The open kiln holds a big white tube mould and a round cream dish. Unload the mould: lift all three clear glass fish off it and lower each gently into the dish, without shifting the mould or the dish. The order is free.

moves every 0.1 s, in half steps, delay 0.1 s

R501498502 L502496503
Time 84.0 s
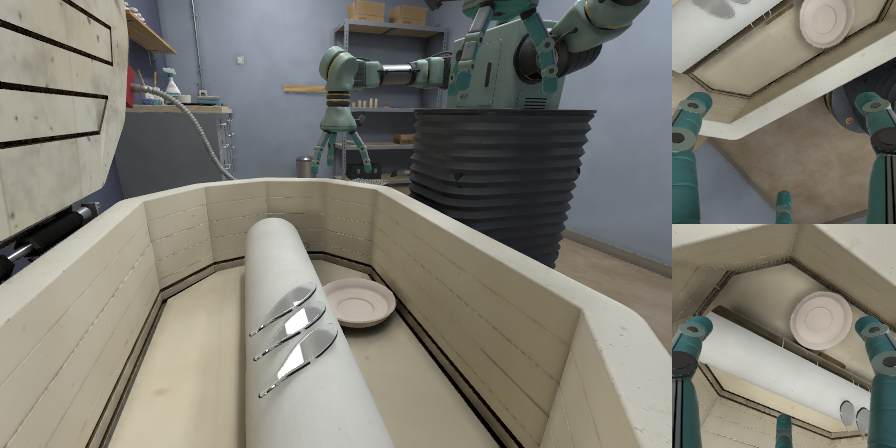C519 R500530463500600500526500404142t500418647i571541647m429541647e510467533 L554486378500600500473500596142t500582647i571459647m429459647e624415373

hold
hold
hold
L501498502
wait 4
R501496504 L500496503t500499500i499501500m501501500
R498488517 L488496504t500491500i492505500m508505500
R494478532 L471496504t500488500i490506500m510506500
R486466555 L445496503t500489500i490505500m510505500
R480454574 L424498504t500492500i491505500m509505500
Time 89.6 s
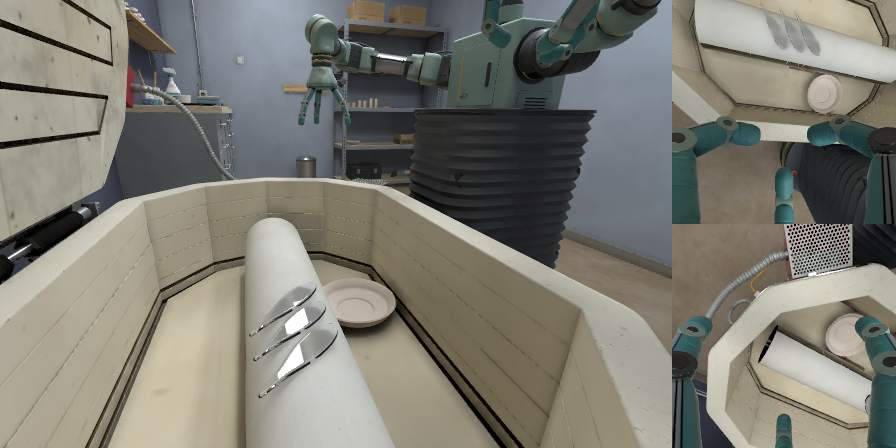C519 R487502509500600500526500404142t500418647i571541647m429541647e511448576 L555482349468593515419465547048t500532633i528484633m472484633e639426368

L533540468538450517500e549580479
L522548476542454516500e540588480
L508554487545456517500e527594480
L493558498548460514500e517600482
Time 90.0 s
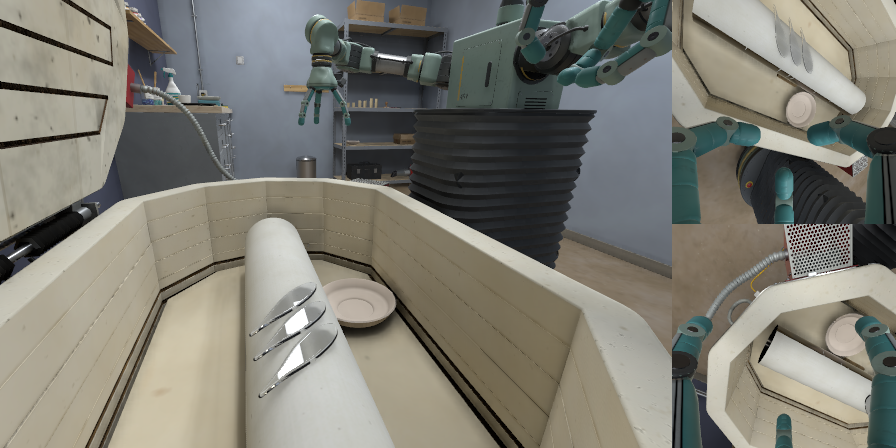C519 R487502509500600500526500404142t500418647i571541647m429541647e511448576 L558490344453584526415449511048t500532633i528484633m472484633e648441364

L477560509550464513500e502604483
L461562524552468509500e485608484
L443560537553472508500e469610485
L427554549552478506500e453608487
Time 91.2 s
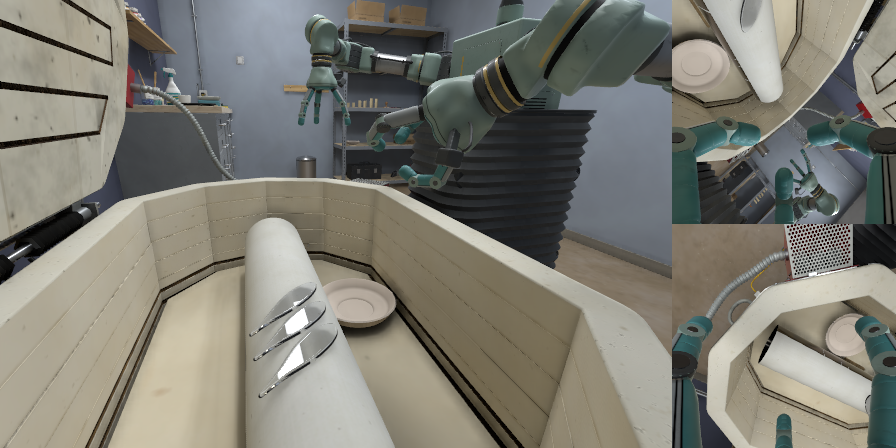C519 R487502509500600500526500404142t500418647i571541647m429541647e511448576 L517512373442552563419471449048t500532633i528484633m472484633e620479362

L422558590495502459500e385494526
L436560575485500459500e393480527
L446556562477500459500e398474531
L455550546471498464500e404468531
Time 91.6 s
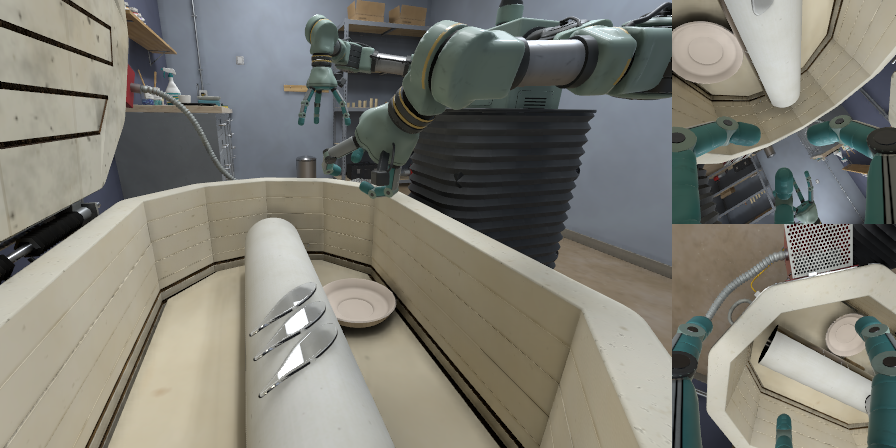C519 R487502509500600500526500404142t500418647i571541647m429541647e511448576 L503524389459568560414491450048t500532633i528484633m472484633e597477366

L458540534468496467500e409464535
L463530520464494472500e416460535
L466520511464492475500e420454537
L468510501462492479500e426452538
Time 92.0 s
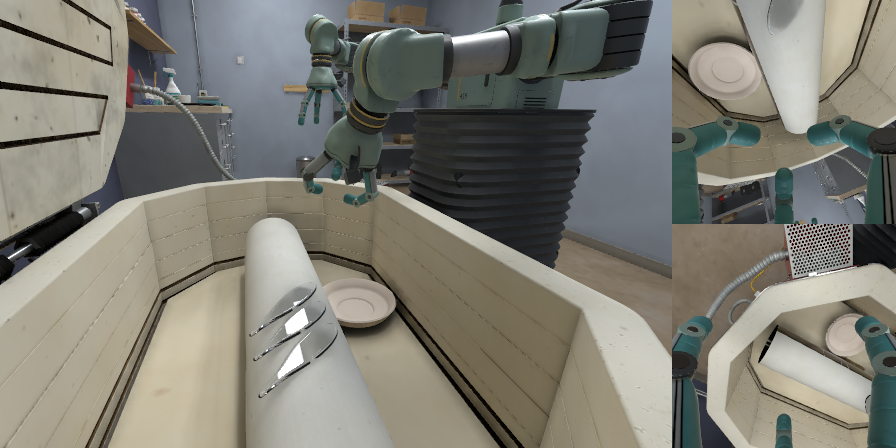C519 R487502509500600500526500404142t500418647i571541647m429541647e511448576 L496532393471585544414498449048t500532633i528484633m472484633e583471372

L470500493460490483500e433452537
L472492483459490485500e440452537
L473484477462490489500e449454538
L477478475464490492500e450452537
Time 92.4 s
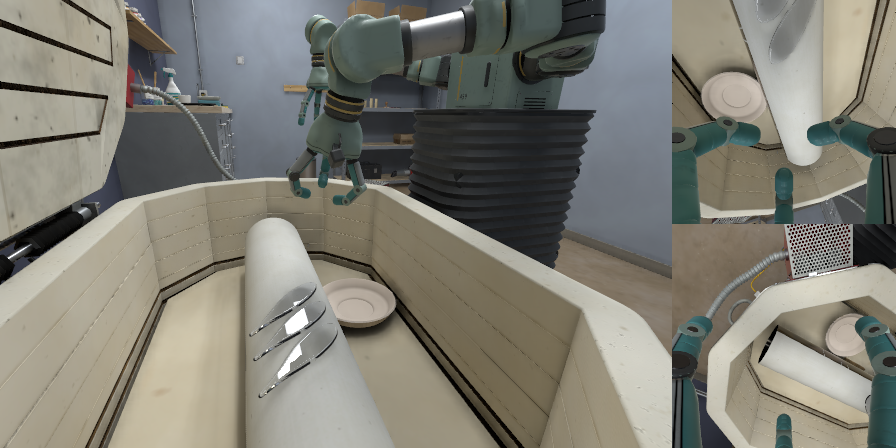C519 R487502509500600500526500404142t500418647i571541647m429541647e511448576 L491532390478595522417494445048t500532633i528484633m472484633e574462377

L478476474466490495500
L480472473468490497500
L483472473472492499500
L485472476476494498500e474470529
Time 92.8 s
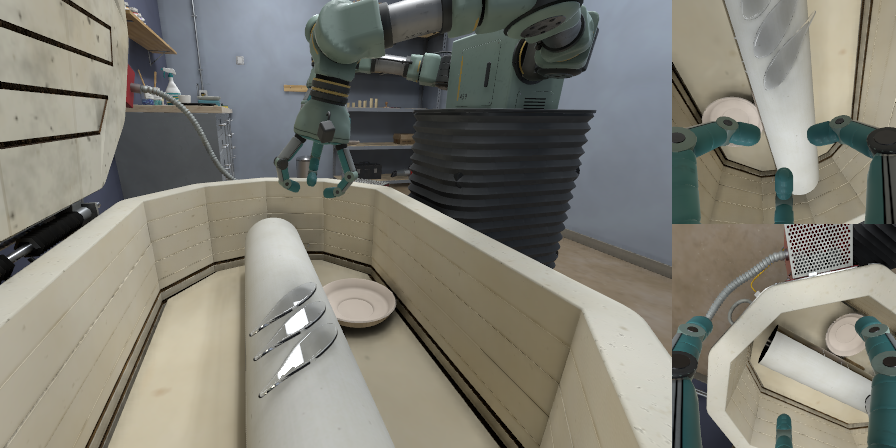C519 R487502509500600500526500404142t500418647i571541647m429541647e511448576 L487529385480598504419486442048t500532633i528484633m472484633e569456381

L490474480480494500500
L492476483483494500500
L496480488488496501500
L497486492493498500500
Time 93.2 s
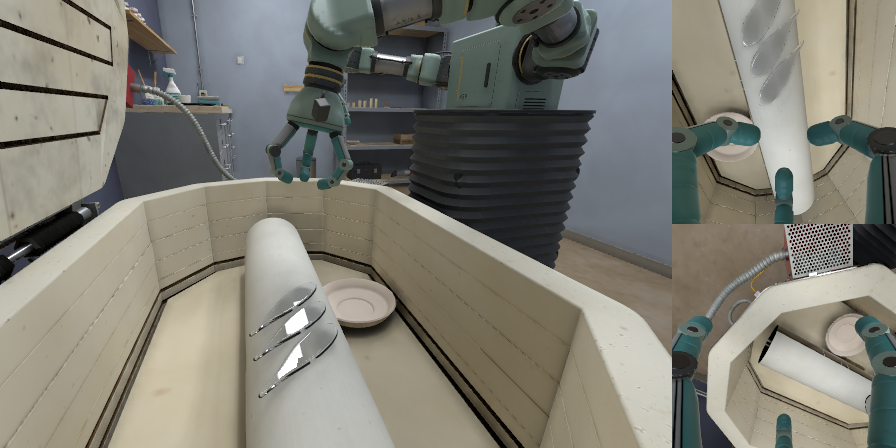C519 R487502509500600500526500404142t500418647i571541647m429541647e511448576 L485525381480598492422480441048t500532633i528484633m472484633e566451384

hold
hold
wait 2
R501504502 L502502503
R501514502e499520496 L502514503e492518506
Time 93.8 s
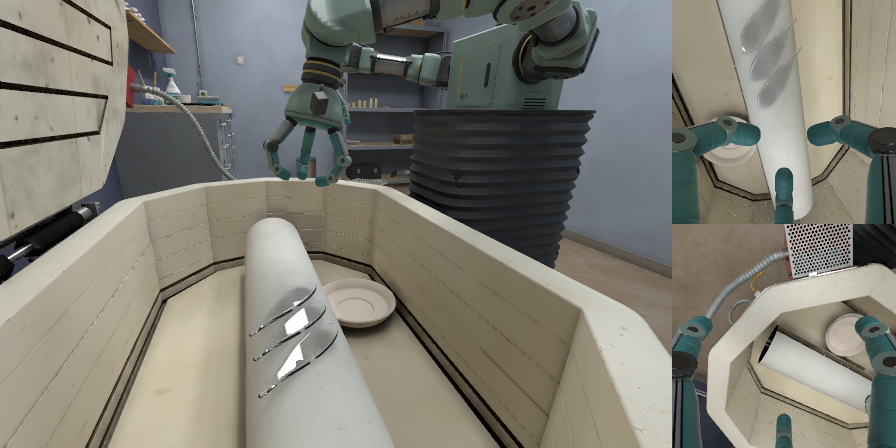C519 R487502509500600500526500404142t500418647i571541647m429541647e511448576 L485524380480598490422478441048t500532633i528484633m472484633e566450385

R501530502e499536496 L504530502e492534506
R503544500e499552496 L503546500e494552505
R503556500e498560497 L503556500e494562505
R503560500e498562497 L503560500e492564506
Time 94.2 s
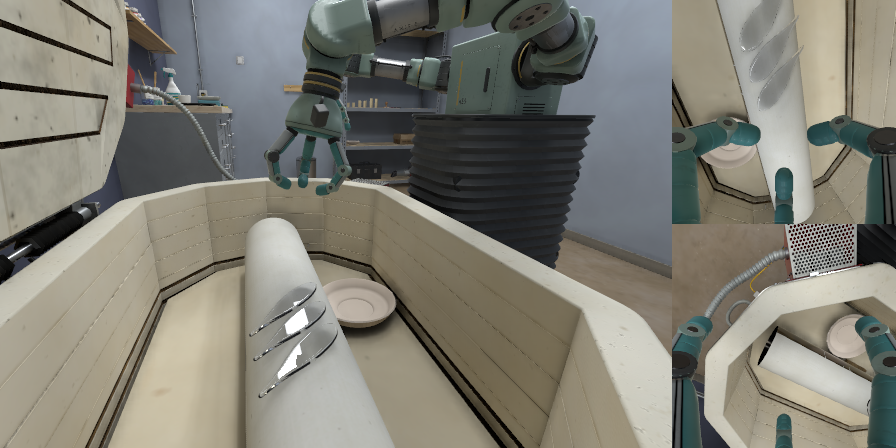C519 R487508509500600500526500404142t500418647i571541647m429541647e511455576 L485530380480598490422479441048t500532633i528484633m472484633e566457385

R501558502e498560497 L503558500e494562505
R501552502e499554496 L501550502e494556505
R501544502e499548496 L501542502e494552505
R501542502e499546496 L501540502e494550505
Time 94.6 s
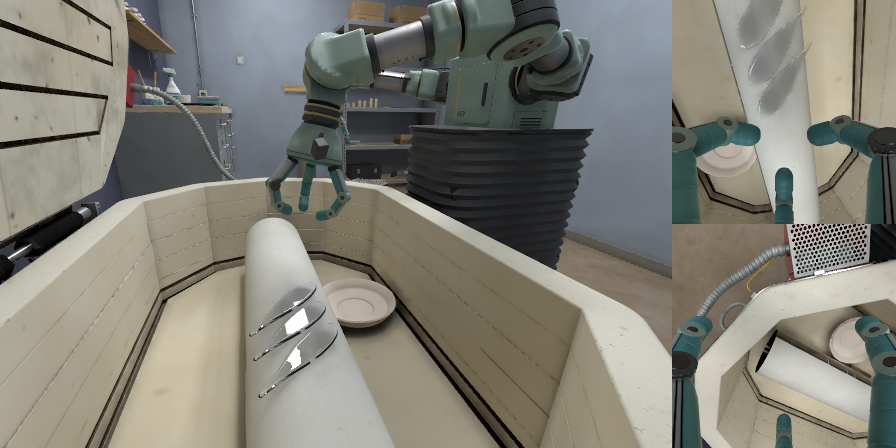C519 R487518509500600500526500404142t500418647i571541647m429541647e510465576 L485540380480598490422479441048t500532633i528484633m472484633e565466385

R501540502e499544496 L504538502e494548505
R501546502e499550496 L504544502e494552505
R503548500e499554496 L503546500e494556505
R503550500e499554496 L501548502e494558505
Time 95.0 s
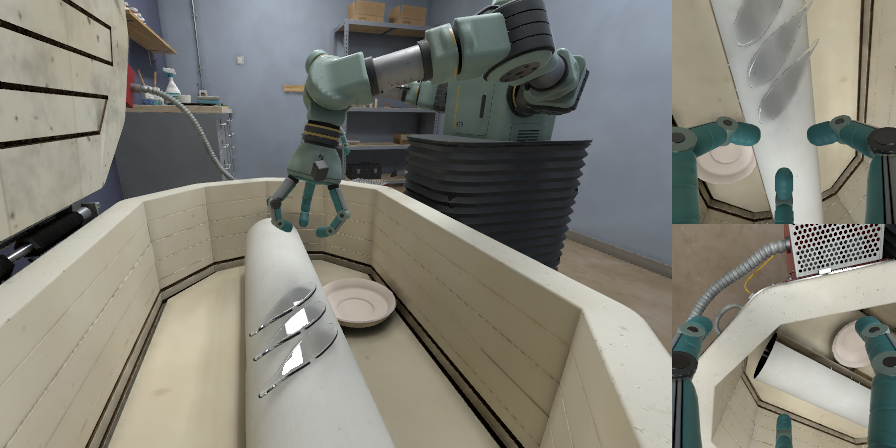C519 R487526509500600500526500404142t500418647i571541647m429541647e510473576 L485548380480598490422479441048t500532633i528484633m472484633e565474385

R503546500e499550496 L501546502e494554505
R501546502e499550496 L502546503e494552505
R501544502e499550496 L502544503e494552505
R501544502e499550496 L501542502e494552505
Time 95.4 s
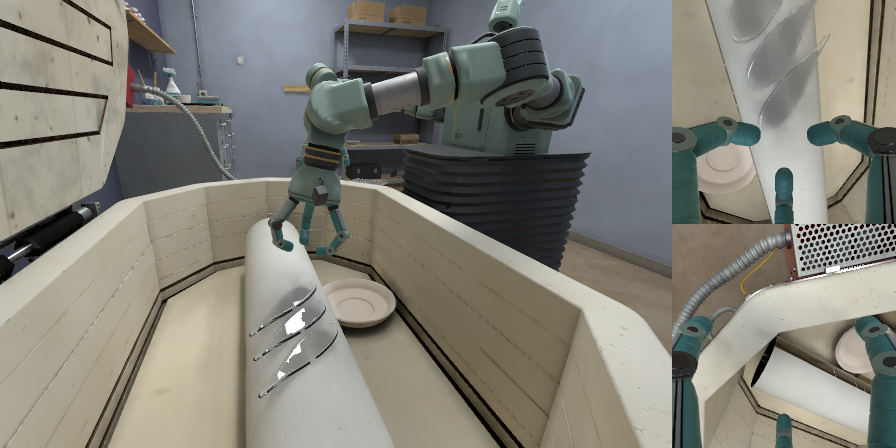C519 R487535509500600500526500404142t500418647i571541647m429541647e510481576 L485557380480598490422479441048t500532633i528484633m472484633e565483385

R501540502e499546496 L503538500e494550505
R501530502e499540496 L503530500e496544505
R501516502 L503516500e494530505
hold
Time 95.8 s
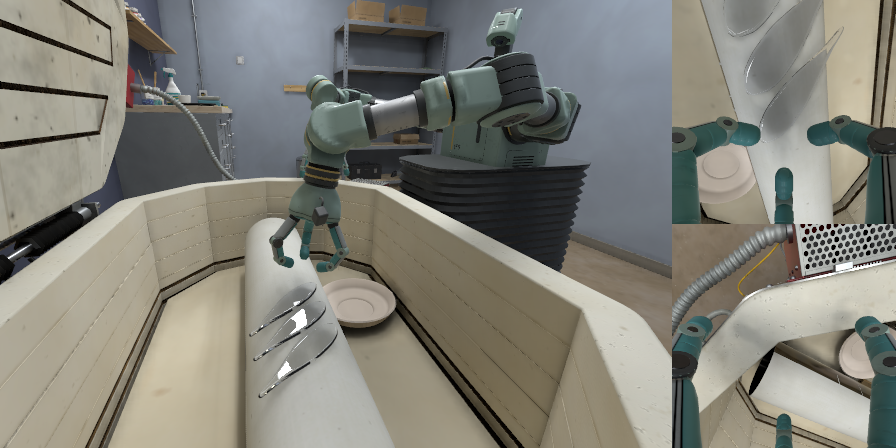C519 R487541510500600500526500404142t500418647i571541647m429541647e511487576 L485563380480598490422479441048t500532633i528484633m472484633e565489385

R503498500
L501498502
hold
hold
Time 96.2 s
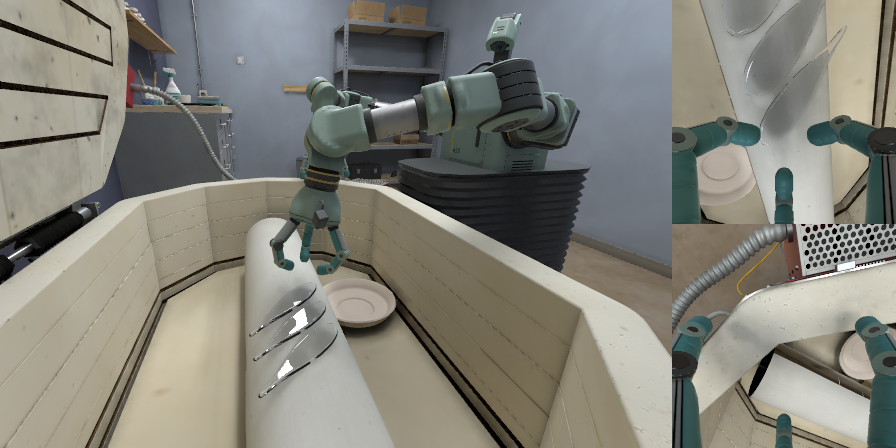C519 R487542509500600500526500404142t500418647i571541647m429541647e511488576 L485564380480598490422478441048t500532633i528484633m472484633e566490385

hold
Lt500520507
hold
Lt500519506
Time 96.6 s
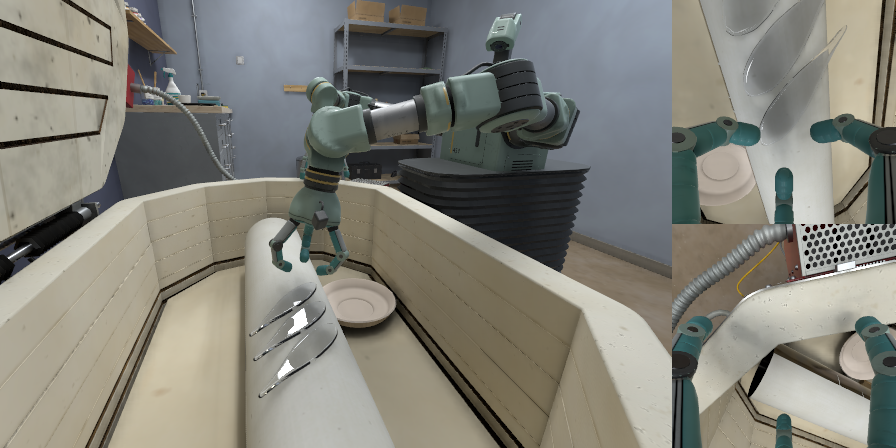C519 R487542509500600500526500404142t500418647i571541647m429541647e511488576 L485564380480598490422478441054t500541637i528484633m472484633e565490385

Lt500513504
hold
Lt500507503
Lt500506503
Lt500507503
Lt500508503
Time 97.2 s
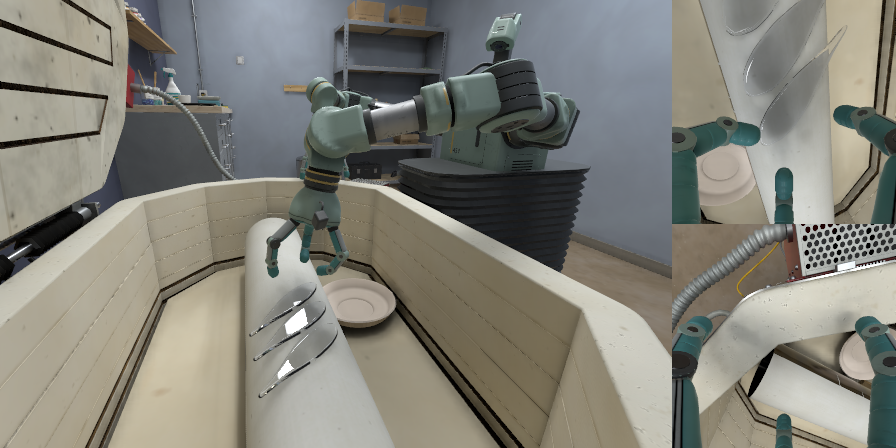C519 R487542509500600500526500404142t500418647i571541647m429541647e511488576 L485564380480598490422478441070t500564646i528484633m472484633e565490385

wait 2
L502506503499500498500t500501500
L504518505
L504532509499498496500
L504542509
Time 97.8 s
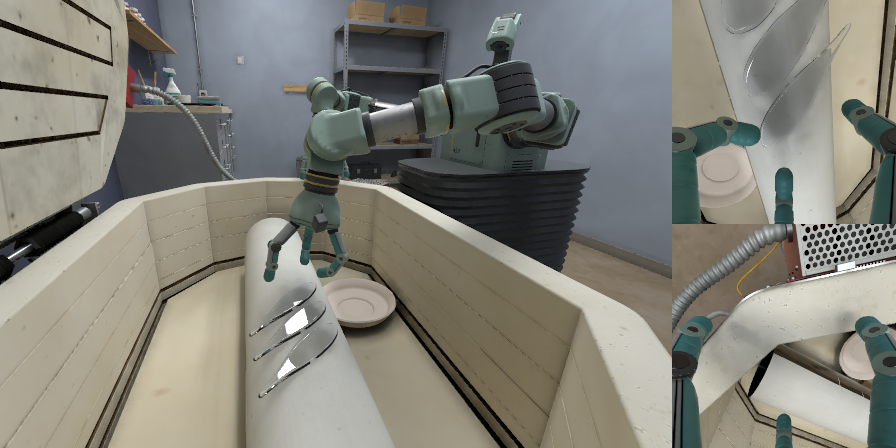C519 R487542509500600500526500404142t500418647i571541647m429541647e511488576 L485567381482598490422479441073t500569647i528484633m472484633e565491386

L502542509499498496500
L501540504500500497500
L499532498
L498524494
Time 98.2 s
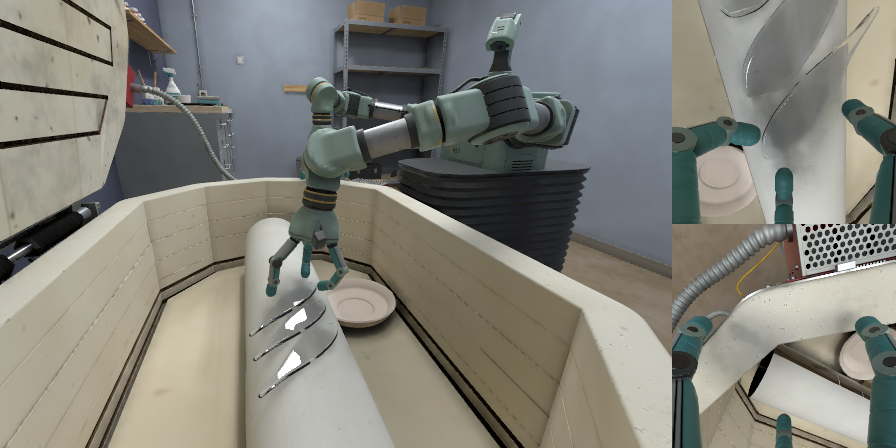C519 R487542509500600500526500404142t500418647i571541647m429541647e511488576 L485574381484598490422481441073t500569647i528484633m472484633e563496387

L497514492
L497506492
hold
L500498497
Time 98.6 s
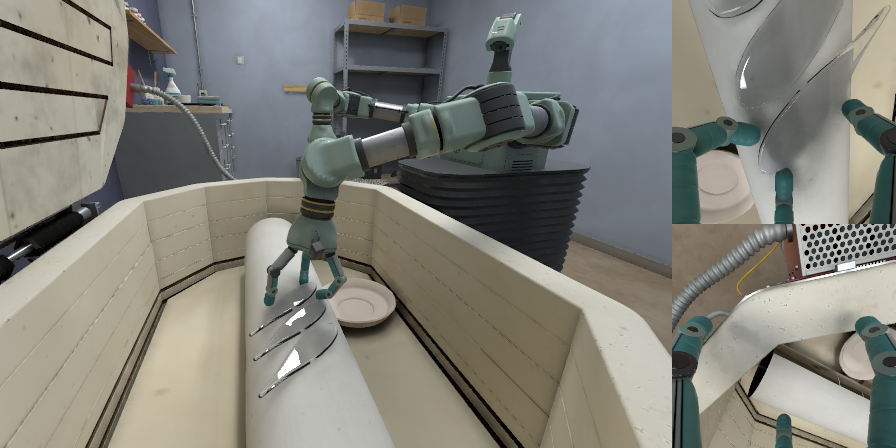C519 R487542509500600500526500404142t500418647i571541647m429541647e511488576 L484577380484598490422481441073t500569647i528484633m472484633e562498388

hold
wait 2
Lt500490500i496502500m504502500
Lt500482500
Lt500483500i496502500m504502500
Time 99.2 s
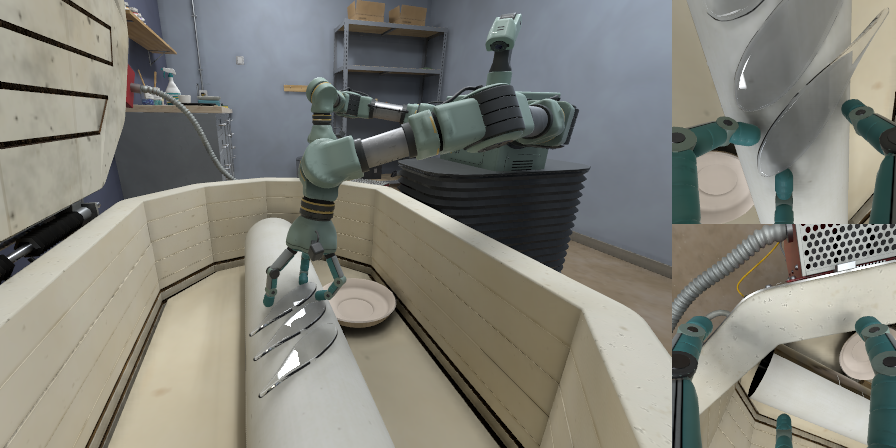C519 R487542509500600500526500404142t500418647i571541647m429541647e511488576 L484577380484598490422481441071t500567647i527484633m473484633e562498388

Lt500492500i498501500m502501500
Lt500501500i495503498m504502498
Lt500497500i491506495m508504495
Lt500492499i488507493m511506493
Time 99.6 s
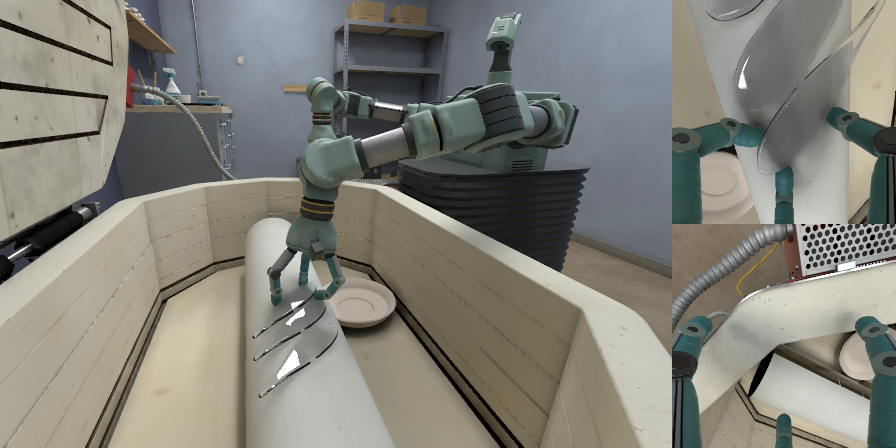C519 R487542509500600500526500404142t500418647i571541647m429541647e511488576 L484576380484598490422481441058t500554647i525485633m475486633e562498388

Lt500490499i489505494m510504495
Lm510501496
Lt500495500m509499497
hold
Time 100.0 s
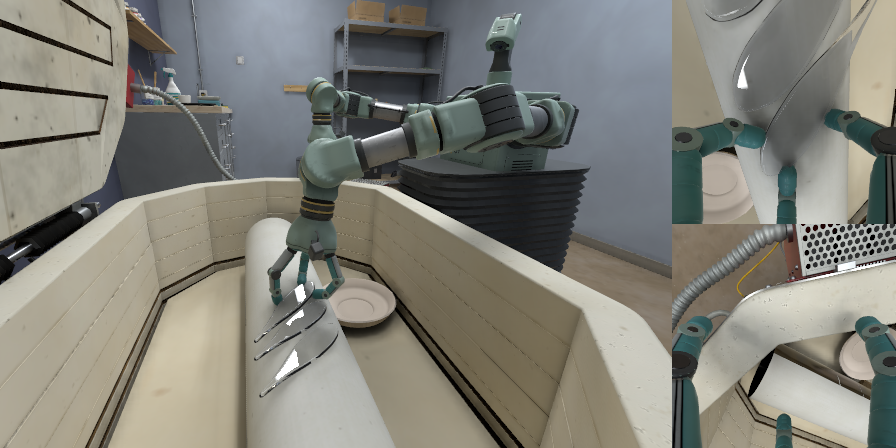C519 R487542509500600500526500404142t500418647i571541647m429541647e511488576 L484576380484598490422481441052t500550646i524487631m477490630e562498388

Lm510499497
hold
Lm510498497
Lt500494500i488505495m511499497
L502492503t500493499i487505494m512499496
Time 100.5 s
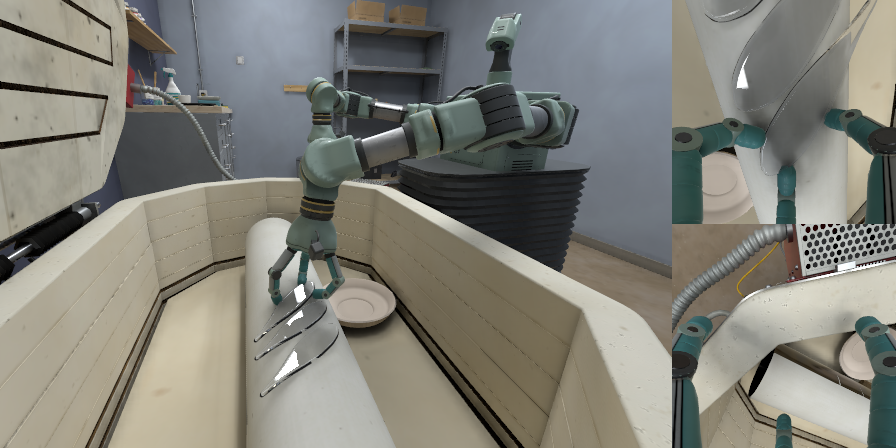C519 R487542509500600500526500404142t500418647i571541647m429541647e511488576 L484576380483598490422481441053t500550647i524487631m477490631e562498388

L504484502
L505468504t500493499
L506454505500498500500i486506493
L511442514499492498500m512499495
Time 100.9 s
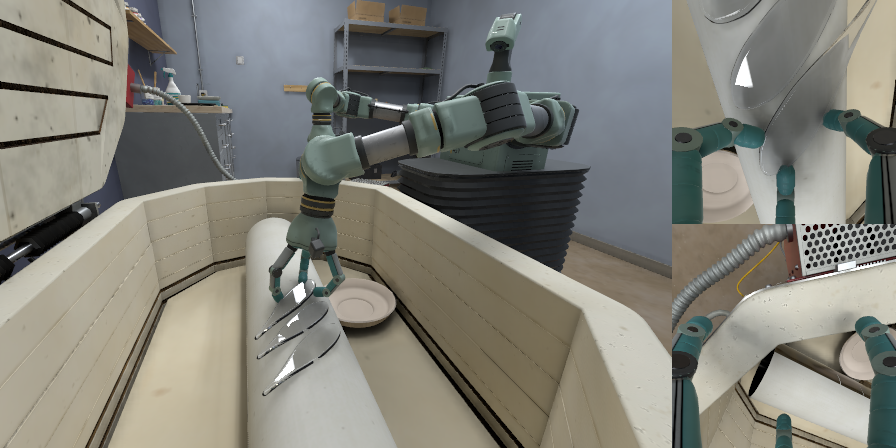C519 R487542509500600500526500404142t500418647i571541647m429541647e511488576 L484574380484598490422481441051t500549647i524486632m478489631e563495387

L516436525499486498500
L523446541498476497500t500495500
L529462553496468495500i487505494m513498496
L533484565495462494500
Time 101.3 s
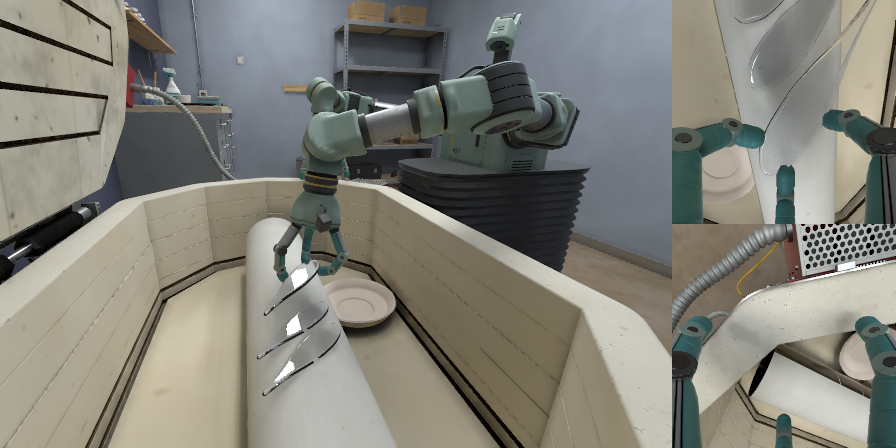C519 R487542509500600500526500404142t500418647i571541647m429541647e511488576 L486565383485598488426481435051t500548647i524486632m478489631e564490387

L535496571492458493500
L535506574492456493500t500496499i486506493
L534508577492456496500m512499495
L536510575492456496500
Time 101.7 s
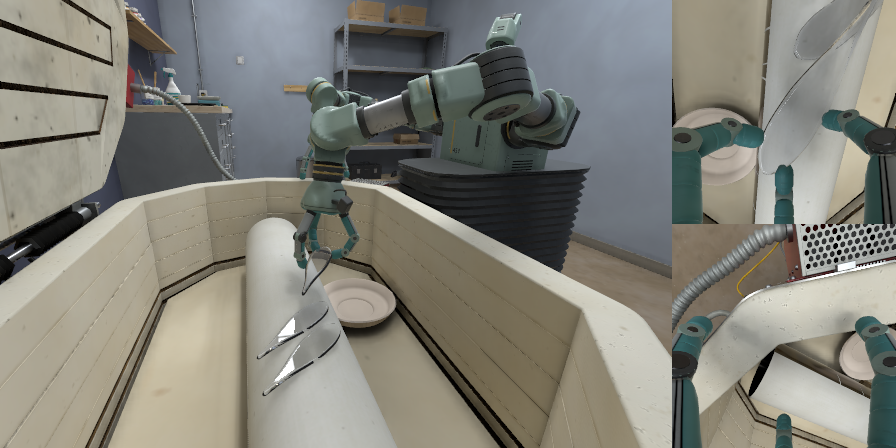C519 R487542509500600500526500404142t500418647i571541647m429541647e511488576 L493564396493598481445481418052t500548647i525486632m479488632e562484390

L536510575490456497500
L535510574490456497500i486505493
L535512574489456498500
L535518574489456498500t500497500
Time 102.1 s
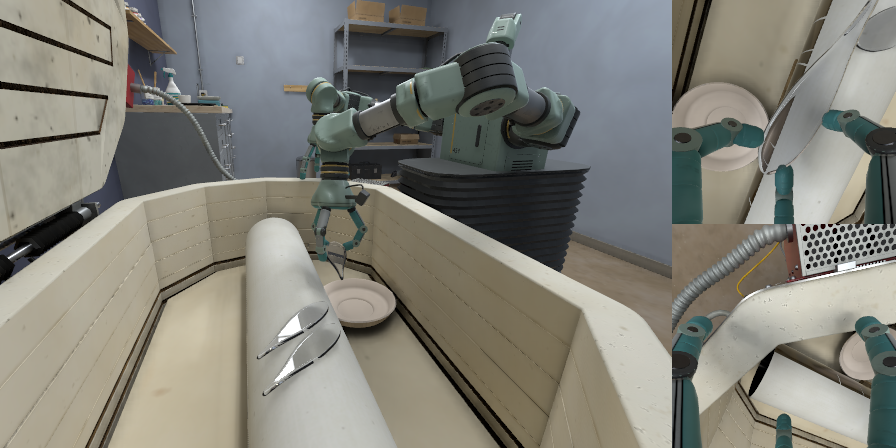C519 R487542510500600500526500404142t500418647i571541647m429541647e511488576 L499566409501597475468477408052t500548647i525486632m479488631e557483396

L535524574487456500500i485506493
L536534575487456500500
L535544574486458501500
L536560573486458501500
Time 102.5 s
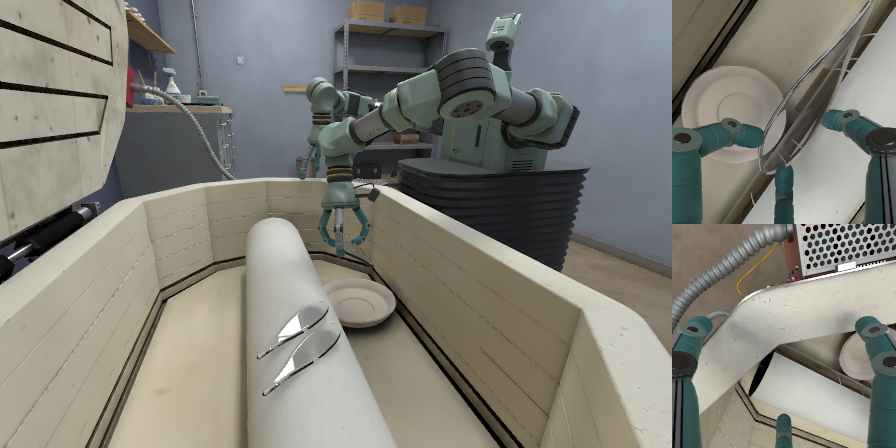C519 R487542510500600500526500404142t500418647i571541647m429541647e511488576 L505571421508595469493469405052t500548647i525486632m479488631e551486403

L534576569486460501500i485505492
L530588560487466502500
L524590549488472501500
L518582534491480502500i485505493
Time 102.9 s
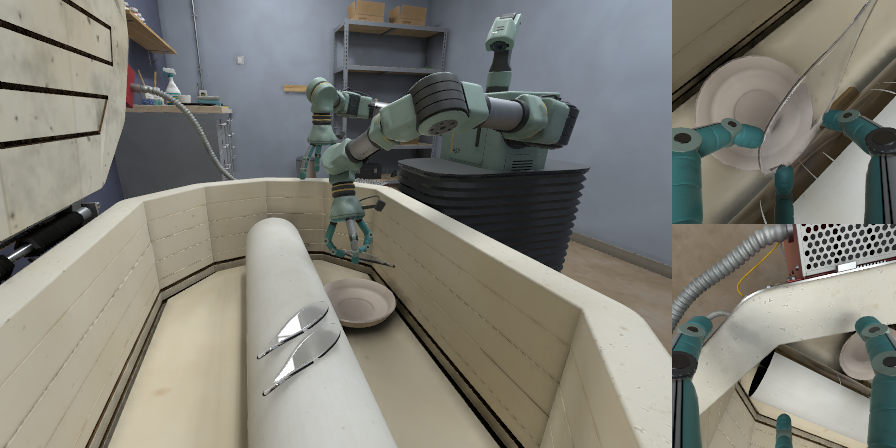C519 R487542510500600500526500404142t500418647i571541647m429541647e511488576 L510583432515592464512462408052t500548647i524486632m479488631e546494410

L512570523494486502500
L508552514
L506536508498496501500
L504518505
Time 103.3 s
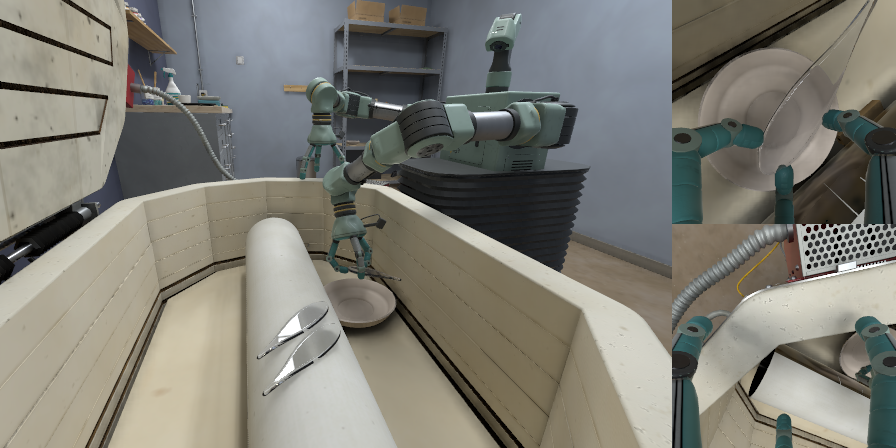C519 R487542510500600500526500404142t500418647i571541647m429541647e511488576 L512597437518591462522458412052t500548647i524485632m478488631e543505417

hold
L503500500
Lt501497499i485504493
Lt501497499
Lt501497499
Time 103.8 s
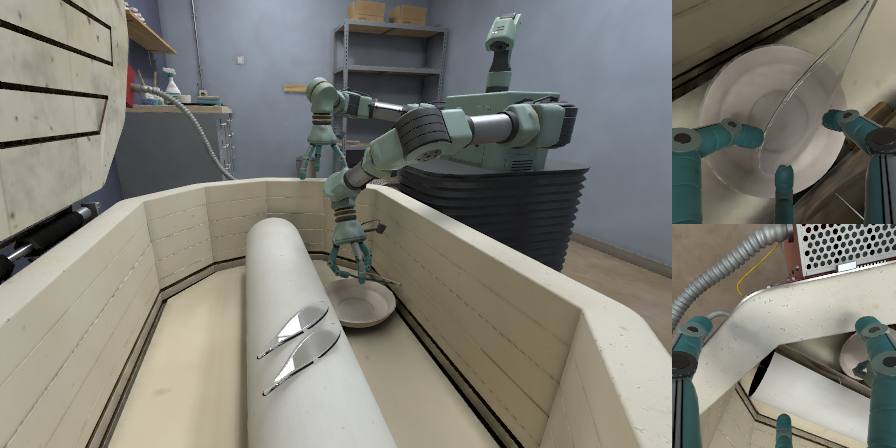C519 R487542510500600500526500404142t500418647i571541647m429541647e511488576 L513599437518591462522458412052t500548647i524485632m478488632e543507417

Lm512500495
Lt501498500
L500496497t501498500
Lt501498500i485505493
Lt501498499
Lt501498499
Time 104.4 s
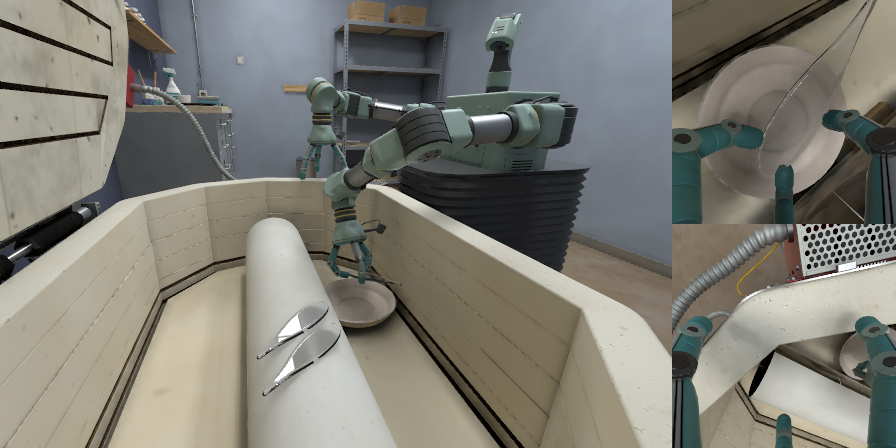C519 R487542510500600500526500404142t500418647i571541647m429541647e511488576 L512599437518591462522458412052t500548647i524485632m478488632e543506417

Lt501498500
Lt501498500
Lt501497500
L500502500500500503500t501497499
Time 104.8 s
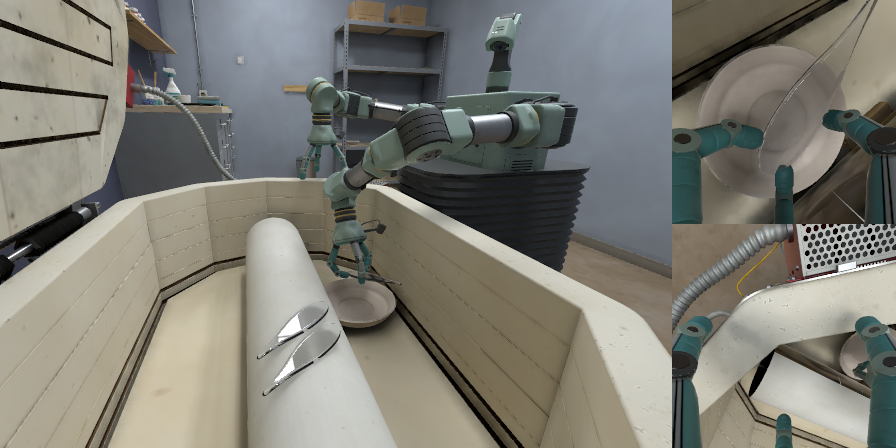C519 R487542510500600500526500404142t500418647i571541647m429541647e511488576 L512599437518591462522458412052t500549647i524485632m478488632e543506417

L502510499t501498500
L502524499499498506500t501498500
L500536497500498510500t501498500
L500544497500498510500t501498499
